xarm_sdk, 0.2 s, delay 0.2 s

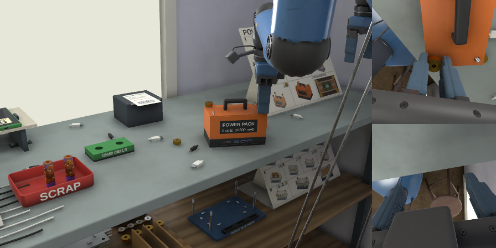R 350 -443 188, 0 0 -100, 0 -100 0, 94. L 359 -22 104, 0 0 -100, 72 -69 0, 21. Base. Camera -272 706 417, 75 -56 -36, -60 -80 0
right.set_servo_cartesian([350.4, -442.8, 188.4, 180.0, 0.0, 0.0])
right.set_gripper_position(850)
left.set_servo_cartesian([358.9, -21.9, 104.2, -179.8, 0.0, 46.1])
left.set_gripper_position(189)
base.move(0.0, 0.0, 0.0)

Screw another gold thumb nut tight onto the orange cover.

right.set_servo_cartesian([351.2, -443.0, 188.3, 180.0, 0.0, 0.0])
left.set_servo_cartesian([359.0, -21.9, 101.9, -179.8, 0.1, -7.4])
left.set_gripper_position(106)
base.move(0.1, -0.1, 0.0)
